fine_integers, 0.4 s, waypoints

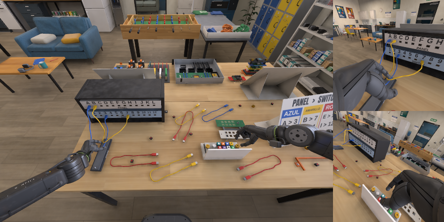R 414 -320 229, -11 33 -94, 95 33 0, 12, tips 13 22 105, 13 57 106, 5 36 62, -8 34 56, -18 33 50. L 440 321 144, 49 -41 -77, -64 -77 0, 18, tips 12 -18 105, 13 -61 105, 5 -37 62, -8 -34 55, -18 -33 50. Base. Head 0 48. Camera 131 -1 741, 67 0 -75, 0 -100 0
41404,-32016,22947,-16508,-23135,-2937,1181,1267,2237,10464,1255,5709,10589,548,3648,6241,-809,3389,5560,-1789,3296,4992,44030,32102,14400,25854,-9361,9392,1818,1242,-1796,10457,1291,-6054,10542,503,-3693,6200,-807,-3392,5549,-1788,-3274,4984,0,0,0,-6,8394

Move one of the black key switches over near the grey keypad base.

41374,-31942,22987,-16515,-23140,-2934,1209,1293,2232,10466,1275,5724,10576,539,3669,6177,-810,3392,5574,-1748,3339,4921,40425,29408,13281,26101,-9241,9203,1780,1256,-1783,10457,1282,-6014,10540,499,-3692,6208,-810,-3390,5554,-1757,-3293,4917,4,-15,1,-10,8394
